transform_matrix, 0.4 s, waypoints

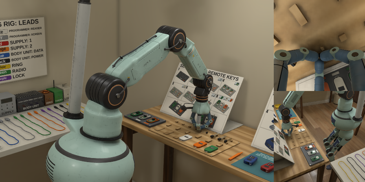R 544 199 6, 0 0 -100, 69 72 0, 5, tips 0 -11 133, 10 5 133, -9 5 133. Base. Camera -509 -1327 770, 40 87 -30, 91 -41 2
matrix: -0.723 0.691 0.002 0.544 0.691 0.723 0.000 0.199 -0.002 0.002 -1.000 0.006; gripper: 0.005; thumb: 0.000 -0.011 0.133; index: 0.010 0.005 0.133; middle: -0.009 0.005 0.133
base: 0.000 0.000 0.000

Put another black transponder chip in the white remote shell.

matrix: -0.723 0.691 0.002 0.539 0.691 0.723 0.000 0.207 -0.002 0.002 -1.000 0.011; gripper: 0.000; thumb: 0.000 -0.009 0.131; index: 0.007 0.004 0.131; middle: -0.006 0.004 0.131
